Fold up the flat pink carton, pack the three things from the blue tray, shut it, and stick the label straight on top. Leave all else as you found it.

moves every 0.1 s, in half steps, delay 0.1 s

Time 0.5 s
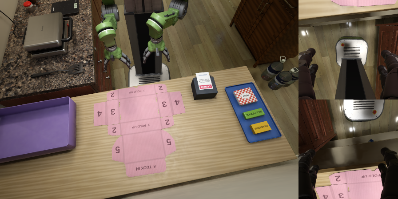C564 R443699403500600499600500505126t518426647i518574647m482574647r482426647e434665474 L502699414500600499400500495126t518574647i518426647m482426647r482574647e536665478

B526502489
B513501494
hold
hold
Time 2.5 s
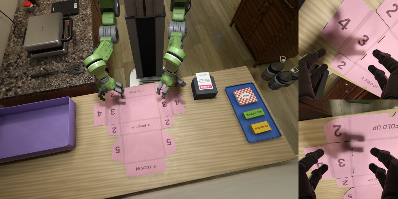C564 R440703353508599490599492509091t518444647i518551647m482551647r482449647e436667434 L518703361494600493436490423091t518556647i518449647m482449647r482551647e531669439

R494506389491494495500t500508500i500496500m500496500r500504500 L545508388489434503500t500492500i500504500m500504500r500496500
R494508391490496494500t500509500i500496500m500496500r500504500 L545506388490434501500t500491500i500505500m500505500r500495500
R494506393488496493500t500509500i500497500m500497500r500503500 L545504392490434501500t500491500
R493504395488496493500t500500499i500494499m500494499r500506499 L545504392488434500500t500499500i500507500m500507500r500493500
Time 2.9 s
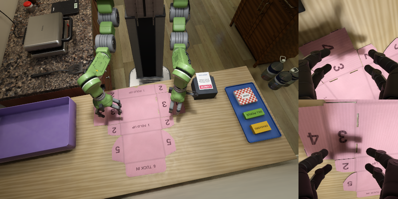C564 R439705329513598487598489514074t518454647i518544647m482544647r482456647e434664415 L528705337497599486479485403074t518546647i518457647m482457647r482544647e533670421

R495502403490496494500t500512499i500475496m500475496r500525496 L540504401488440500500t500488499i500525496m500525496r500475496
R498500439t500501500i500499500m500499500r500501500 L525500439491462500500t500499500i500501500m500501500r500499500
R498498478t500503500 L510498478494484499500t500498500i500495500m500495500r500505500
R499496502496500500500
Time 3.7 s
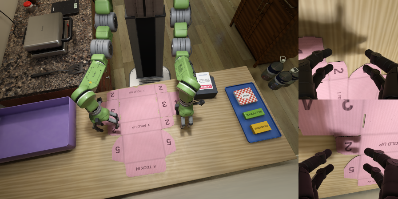C564 R438705313517597481598486517065t518460647i518540647m482540647r482460647e432659400 L535706320504598479514479403065t518541647i518460646m482460646r482540646e534668407

R501500498 L500500500
hold
L501498503
hold
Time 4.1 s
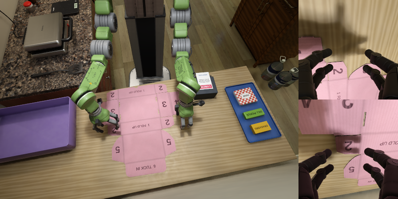C564 R439706312517597481598486517065t518460647i518540647m482540647r482460647e432659400 L535706320504598479514479403065t518541647i518460646m482460646r482541646e534668407

hold
hold
R500516500e499518493 L500516500e500496496
R499534497 L499532497
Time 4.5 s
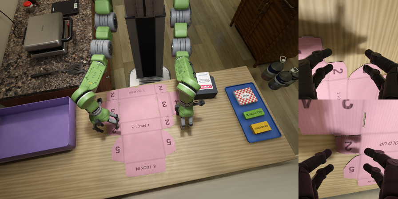C564 R439706312517597481598486517065t518460647i518540647m482540647r482460647e432659400 L535706320504598479514479403065t518541647i518460646m482460646r482541646e534668407

R500542496 L499540497
R500536496 L500536496499502502500
R502532501 L501530498
R501522503 L501522503
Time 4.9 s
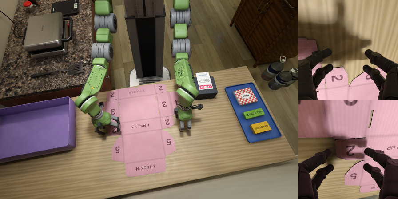C564 R439715310517597482598486517065t518460647i518540647m482540647r482460647e432663399 L535715318503598480513480403065t518541647i518460646m482460646r482541646e534669407

R501518503 L500518504
R501516503 L498516503
L499510502
hold
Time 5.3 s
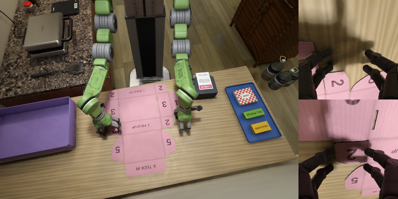C564 R439718311516597481598487517065t518460646i518540647m482540647r482460647e432664399 L535718319503598479513479403065t518541647i518459646m482460646r482541646e534671408

R501506503t500499501
hold
R503506504 L499504502i500499501m500499501
R504506514t500498501 L496504511
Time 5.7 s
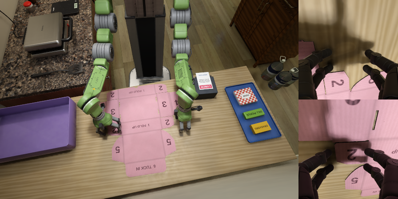C564 R439718311516597481598487517065t518460647i518540647m482540647r482460647e433664399 L535718319503598480513479403065t518541647i518460646m482460646r482541646e534671407

R500506528t500498500 L491504525
R492506551501504498500 L479504534500502500500m500497500
R485506567501508498500t501499500 L469504540500506500500i500496500
R478506575502510497500 L467504543500510500500i500495500m500495500
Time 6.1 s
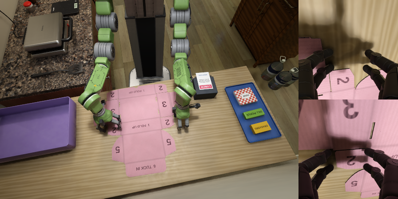C564 R438718317515597480598488515065t518459647i518540647m482540647r482460647e433668404 L532718323503598479512479403063t518541647i518462647m482462647r482541646e533673411

R474506575502510497500 L469504542500510500500i500494500
R473506572501510498500t501499500 L471504539500510500500m500495500
R474506566503510499500 L472504537502508501500
R485506542t501498500 L484504525502506501500i500496501
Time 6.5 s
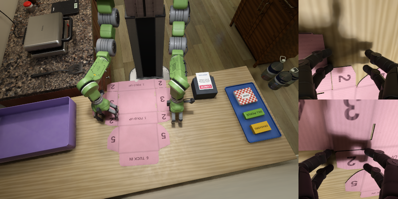C564 R432718332514597479599487509065t518460647i518540647m482540647r482460647e432675418 L526718331501598479505479402065t518541647i518460646m482460646r482541646e531676418

R495506518 Li500496501m500496501
L498504503500500500500
hold
R500500504 L500500504
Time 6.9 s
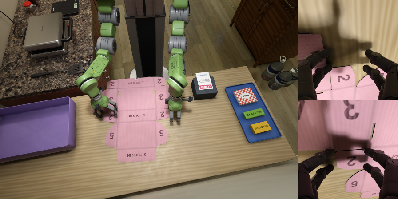C564 R431718335514597480599487507065t519460646i518540647m482540647r482460647e431677422 L525718333501598479503479402066t518541647i518458647m482457647r482541646e531677420

R499476502 L502476501m500498500
R501448498t501498501 L499448497m500499500
R522430498t500500501 L477432496i500501500m500502500e489476478
R546432503t499501500 L454434500i500503499e480476475
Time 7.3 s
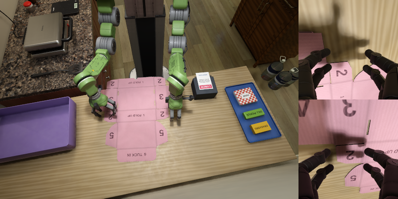C564 R431711335514597480599487507067t519457647i518540647m482540647r482460647e431675421 L524711332501598479504479402069t518541647i518456647m482456647r482541646e531675419

R560434504 L443434500m500503500
R560436504 L441434499
R560436504 L441436499
R555440504 L445440499
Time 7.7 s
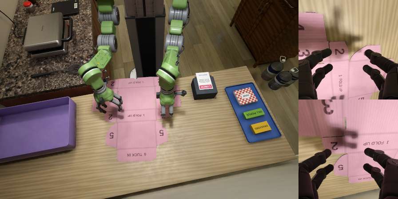C564 R445696335514597480599487507066t518459647i518540647m482540647r482460647e436667418 L510696331501598479504479402066t518541647i518459646m482459647r482541646e524667413

R535462503 L466462499
R512486502
hold
hold
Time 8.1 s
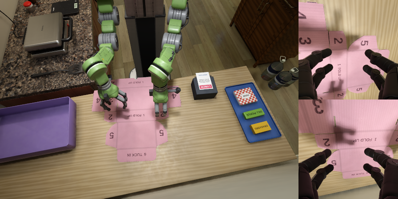C564 R450691335514597480599487507066t518459647i518540647m482540647r482460647e438664417 L506691331501598479504479402066t518541647i518459646m482459647r482541646e522663411

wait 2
R500498504 L502498505
R500496504
hold
L501498503
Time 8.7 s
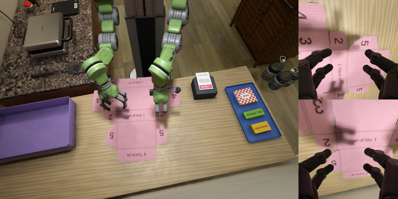C564 R450691336514597480599487507066t518459647i518540647m482540647r482460647e438664417 L506691331501598479504479402066t518541647i518459646m482459647r482541646e522664412

L501498503
hold
B498497500
B490487501
B480474502
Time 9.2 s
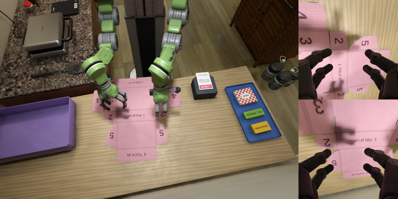C564 R449691336514597480599487507066t518459647i518540647m482540647r482460647e437664417 L505691332500598480504480402066t518541647i518459646m482459647r482541646e522664412

B472465503
B470462503
B473466502
B481476502
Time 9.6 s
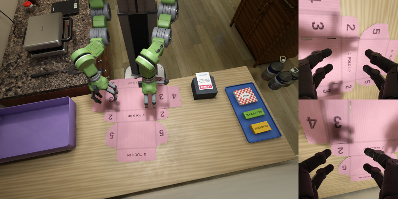C564 R434690348515597480599486508066t518459647i518540647m482540647r482460647e424664428 L490690344501598479504479402066t518541647i518459646m482459647r482541646e509664423

B492490501
hold
hold
hold
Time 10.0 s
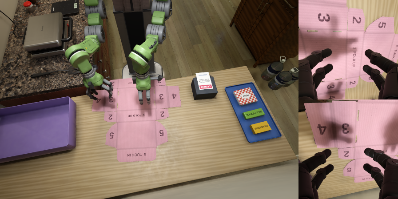C564 R431691350515597480599487508066t518459647i518540647m482540647r482460647e418664431 L487691347501598479505479402066t518541647i518459646m482459647r482541646e503664427

hold
hold
hold
hold
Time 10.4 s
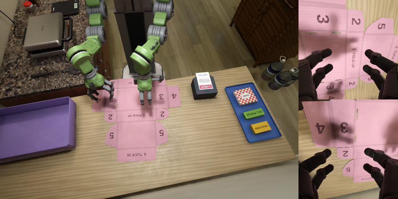C564 R431690350515597480599487508066t518459647i518540647m482540647r482460647e418664432 L487691347501598479505479402066t518541647i518459646m482459647r482541646e503664427

hold
R505500498
R508502502t500498500i500503500m500503500r500497500 L504502509497500501500t500497500i500503500m500503500r500497500
R525522509504500505500t500492500i500509500m500509500r500491500 L500516553487500499500t500492500i500508500m500508500r500492500
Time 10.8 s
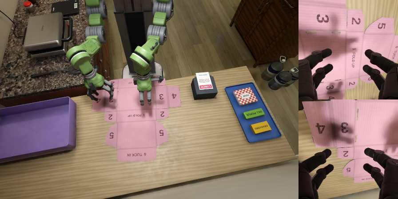C564 R431691350515597480599487508066t518459647i518541647m482541647r482459647e418664432 L487691346501598479505479402066t518541647i518459646m482459647r482541646e503664427

R548544513511500509500t500487500i500514500m500514500r500486500 L501534597473500499500t500488500i500512500m500512500r500488500
R562556516515502511500t500484500i500517500m500517500r500483500 L507542619469500498500t500488500i500512500m500512500r500488500
R566558514515502511500 L509544622469500498500t500489499i500512500m500512499r500489500
R565558511513500510500 L507546619469500498500t500491497i500513497m500513496r500487497
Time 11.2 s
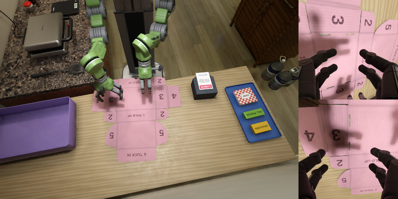C564 R441701352508599489600492506096t518444647i518556647m482556647r482444647e423666431 L488698366502592461504461408042t518528647i518471646m482471647r482529647e506678448

R561560509513500510500 L506546616469500498500t500498500i500501500m500502500r500499500
R557560509511502509500 L505546618469500498500t500499500i500502500m500502500r500497500
R548554509509502508500 L503548614469500498500t500488497i500517495m500517495r500483495
R528542507 L498556598470500499500t500499501i500500501m500500501r500500501
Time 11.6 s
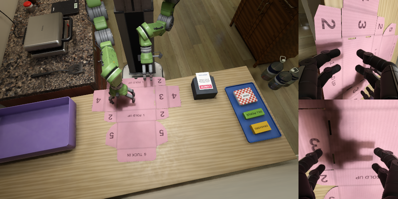C564 R455715355500600499600500505103t518441647i518560647m482560647r482440647e431668427 L489709393503578438504438422025t518521646i518480645m482480645r482520645e523691492

R511534504502500501500 L491564573472500500500t500494499i500508498m500508498r500492498
R501530503 L484564528479500500500t500507502i500491503m500491503r500509503
R497526501 L482556487487502499500
R495524502 L489532459
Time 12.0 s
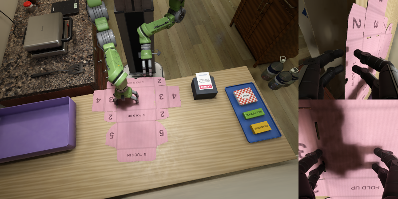C564 R457720355500600500600500505103t518441647i518560647m482560647r482440647e432670427 L487720401503568427503427432022t518519646i518482645m482482645r482518645e537689502

L498510446
Rt500499500 L500498454500500500500
L501492473
L500484488504500500500
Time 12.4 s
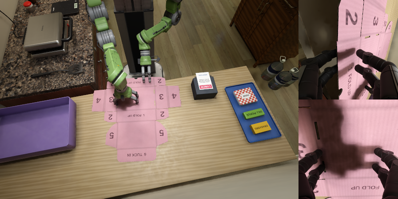C564 R457720355501600500600499505104t518441647i518560647m482560647r482440647e432670427 L486722392503567426503426433030t518523646i518477647m482478646r482522647e531692499

L500478496512500500500
Rr500500499 L501472494518500501500
L500468488524498502500
Rt501499500 L500466484527500501500
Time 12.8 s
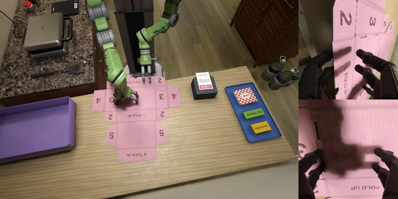C564 R457720355501600500600499505104t518440646i518560647m482560647r482440646e432670427 L487717391503574432503432426032t518523646i518475647m482475647r482522647e527692495

L500464479527500501500i500503499
L499466474530500501500m500505498
Rm500501500r500500501 L499470469534500501500i500506498m500506498
L499474465537500500500i500507498m500507498
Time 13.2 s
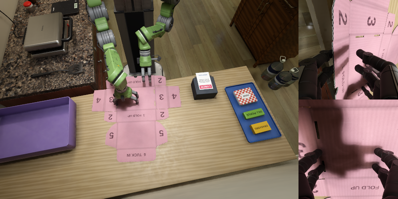C564 R457720355501600500600499505104t519440646i518560647m482560647r482440646e432670426 L487712387502586449504449414034t518523646i518473648m482473648r482522647e517692483

Rt499498500 L499478461538500501500i500508498m500508498
L498482458537498503500i500508498m500509498
L499488456536498502500i500509497
R495522504 L500496454536500502500m500509497
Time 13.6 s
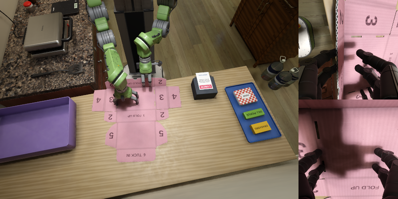C564 R457720355501600500600499505104t519440646i518560646m482560647r482440647e432670426 L487708380501597475505475403033t518523646i518475647m482474647r482522647e509685462

Rt499498501 L499502456534500501500i500508498m500509497
L500506459532500500500
L500510463530500501500m500508498
Rt499498500 L500514468527498501500
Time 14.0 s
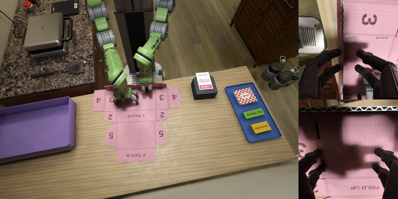C564 R457720355500600500600500504104t519440647i518560646m482560647r482440647e432670426 L487709372500600499504499400030t518523646i518477646m482477646r482522647e506674444

L501518470525498500500
L500518475523500499500
L500518479519500499500
L501514487512500500500m500506499
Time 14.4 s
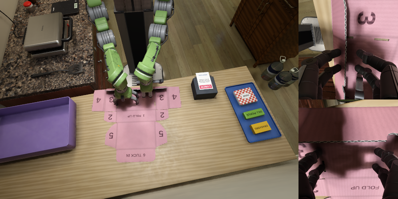C564 R457720355500600500600500504104t519440647i518560646m482560647r482440647e432670426 L488712367499598518504518402029t518523646i518478646m482478646r482522647e504665430

L500512491
Rt499497499 Li500504499m500505499e503466504
Rr500500499 Le502466508
Le501466510
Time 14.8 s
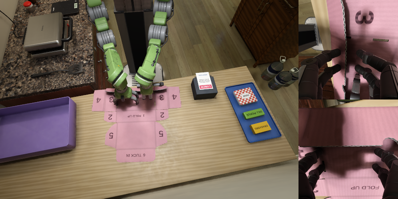C564 R457720355501600500600499504104t518440647i518560646m482560647r482440647e432670426 L488713365498598521504521402030t518523646i518478646m482477647r482522647e504664426

L501504503498500499500
Ri500499501 L500496512491500500500
L500486525483500497500i500504499
Rt499497500r500500501 L498480540479500497500
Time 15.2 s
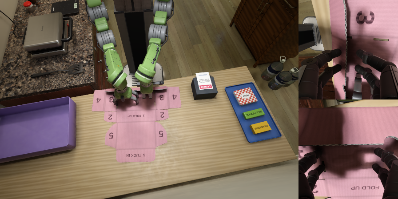C564 R457720355501600500600499504104t518440646i518560646m482560646r482440646e432670426 L488712367498599517504517402028t518523646i518479646m482479646r482522647e504665429

L497482551474500497500
L496492560474498497500i500501500m500502499
L496502564476498498500i500499500
L497508558480500498500i500497501m500499500
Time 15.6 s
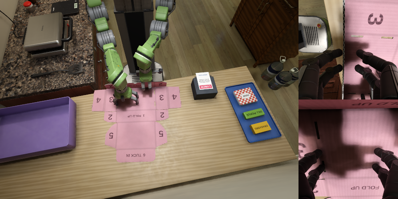C564 R457720355501600500600499504104t518440646i518560647m482560647r482440647e432670426 L487708377499600497505497400027t518523646i518481646m482481646r482522647e506672446

Rt499497500 L500508546489500499500m500498501
L500506525497500498500i500497501m500496501
L500504509
Li500499500
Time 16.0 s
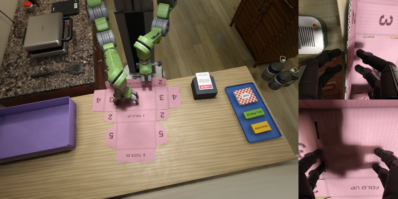C564 R457720355501600500600499504104t518440647i518560647m482560647r482440647e432670426 L487709385500599489505489401029t518523646i518478647m482479646r482522647e508679458

hold
Rr500501500
hold
L497502498
Rt499496500
L497502498
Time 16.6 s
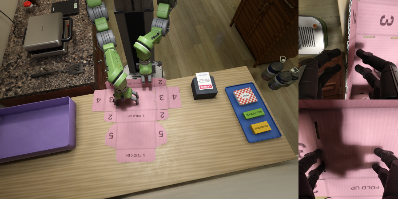C564 R457720355501600500600499504104t518440647i518560647m482560647r482440647e432670426 L487710385500599490505490401030t518523646i518477647m482478646r482522647e508679458

hold
Le507456520
hold
R484506505499498497500t500504500i500494500m500494500 L501500498t500496500i500505500m500504500r500495500
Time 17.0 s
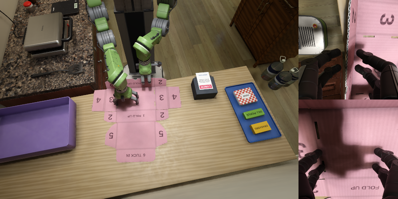C564 R457720355501600500600499504104t518440647i518560647m482560647r482440647e432670426 L486710385500599490505490401030t518523646i518477647m482478646r482522647e508679458

R466478504500498488500t500510500i500489500m500489500 L502502497500502500500
R453450501500500479500t500511500i500489500m500488500 L502500497500504500500t500495500i500505500m500504500r500495500
R451428502500502475500t500509500i500489500m500488500r500499500 Lt500496500i500505500m500504500r500495500
R451420514501502470500t500505500i500490500m500490500 Lt500496500i500505500m500504500r500495500
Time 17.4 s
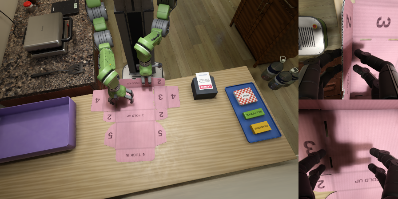C564 R450713354511599500599489503084t518450647i518550647m482550647r482441647e428670427 L487710384500600490503490401021t518518646i518482647m482481646r482518647e508679458

R450412527501500466500t500504500i500495500m500495500 Lt500496500i500505500m500504500r500495500
R455418548499500465500t500504500i500496500m500496500 L501500503t500496500i500505500m500504500r500495500
R464436572499500469500t500506500i500498500 Lt500496500i500505500m500504500r500495500
R478464593496498479500t500508500i500479497m500479497r500523501 Lt500496500i500505500m500504500r500495500
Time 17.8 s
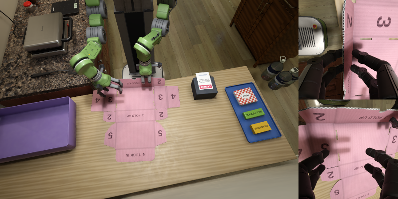C564 R441696362534594499594466503072t518455647i518543647m482543647r482441647e418666432 L487710384500599490503490401010t518514646i518487647m482486646r482512647e508679458

R494494604492498493500t500497500i500499500m500499500r500502500 Lt500496500i500506500m500504500r500495500
R505514613492500502500t500499500i500502500r500504499 Lt500496500i500506500m500504500r500494500
R509520615493500505500t500499500r500501499 Lt500496500i500501499m500504500
R507516589495498504500r500510499 Lt500496500i500500499m500504500r500499499
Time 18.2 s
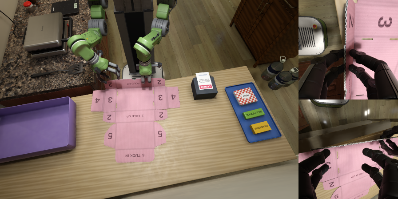C564 R440694384539592493592461506066t518457647i518538647m482538646r482448647e416671454 L487710384500599490503490401002t518509646i518491648m482490646r482508648e508679458

R505510544t500505499i500493499m500493499r500507500 L502504501t500499499i500505498m500501499r500496498e503496504
R503504511502500501500t500518497i500475495m500474495r500524498e501472523 Lt500488494i500524489m500520490r500478489e503496506
R500502500t501500500i500502500m500501500r500502500 Lt500476485i500539474m500535476r500462474
Rt500496501r500501500 Lt500469478i500547461m500544464r500454462
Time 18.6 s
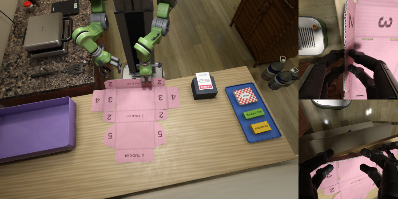C564 R440696392538592492593463507041t518469645i518526644m482525644r482466646e416671467 L487711384500599490503490401000t518506645i518493647m482492646r482506646e508678458

Rt500490501r500493500 Li500546462m500543465
Rr500497500 Lt500471480r500456464
Rm500503500 Lt500472480r500457464
R501500503
R501500503
